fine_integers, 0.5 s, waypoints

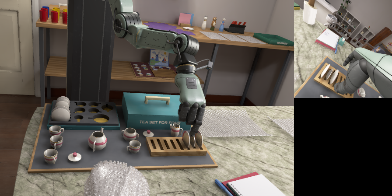R 757 202 108, 0 0 -100, 99 -13 0, 47, tips 19 11 148, 19 101 150, 8 52 90, -13 48 79. Base. Camera 1435 -238 557, -84 34 -43, 31 94 14
75695,20194,10838,-23597,-20733,85,4661,1948,1071,14850,1909,10079,14976,828,5205,8980,-1345,4812,7950,0,0,0

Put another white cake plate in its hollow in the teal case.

75932,20614,5427,-23367,-20919,-78,4707,1944,1010,14851,1911,10097,14977,830,5206,8991,-1348,4877,7914,7,0,1
